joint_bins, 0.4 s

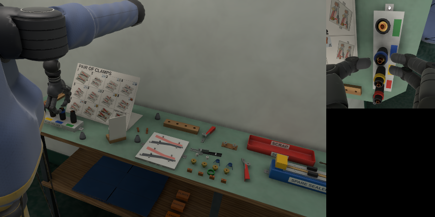R joints 89 34 -116 118 -68 -20 24, 624 -141 95, 12 -3 -99, -85 52 -12, 39, tips 0 -31 159, 15 30 160, -15 29 160. Torso joints 842. Base. Camera -735 -443 863, 85 -16 -49, -16 -99 6

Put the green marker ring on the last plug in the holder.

145 143 133 151 117 140 136 115 128 121 138 128 133 137 128 133 137 131 128 128 128
